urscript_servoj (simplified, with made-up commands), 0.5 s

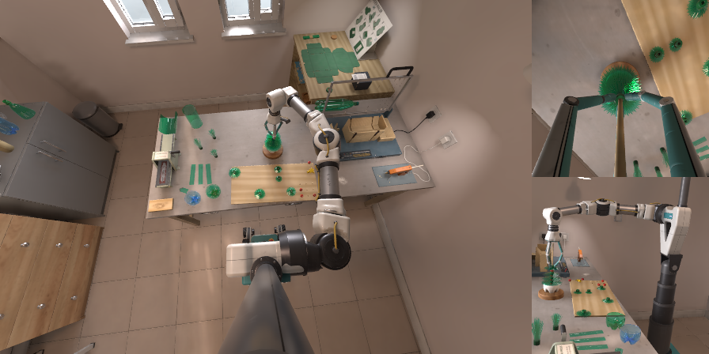R joints 93 15 -112 41 -72 78 82, 713 -99 194, 0 0 -100, -53 85 0, 17, tips 0 -15 199, 14 8 199, -12 6 199. Torso joints 415. Base. Camera 45 -10 1154, 37 -2 -93, -7 -100 0
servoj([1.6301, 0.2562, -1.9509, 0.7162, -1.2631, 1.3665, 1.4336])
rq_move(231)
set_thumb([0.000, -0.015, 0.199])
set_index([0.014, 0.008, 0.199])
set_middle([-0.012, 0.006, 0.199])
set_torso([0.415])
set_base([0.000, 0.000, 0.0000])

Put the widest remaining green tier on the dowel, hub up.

servoj([1.6267, 0.2550, -1.9512, 0.7134, -1.2643, 1.3621, 1.4326])
rq_move(224)
set_thumb([0.000, -0.018, 0.199])
set_index([0.015, 0.009, 0.199])
set_middle([-0.015, 0.008, 0.199])
set_base([0.000, 0.000, 0.0001])
